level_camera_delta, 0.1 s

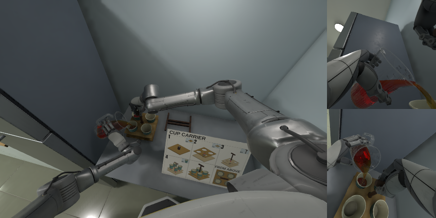R -162 628 508, 0 100 0, -90 0 45, 8, tips 16 36 135, 25 57 135, 7 63 137, -12 63 132. L -319 672 452, -46 19 87, 44 90 4, 104, tips 9 10 133, 24 -113 133, 6 -111 136, -12 -111 132. Base. Head -17 49. Camera 825, 0 75 66, 100 0 0

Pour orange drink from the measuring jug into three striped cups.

R501499500500500500492t501506499i500499500m499495498r500497499 L501498499500500502487t502450502i499523504m501515501r500505501 B500500500
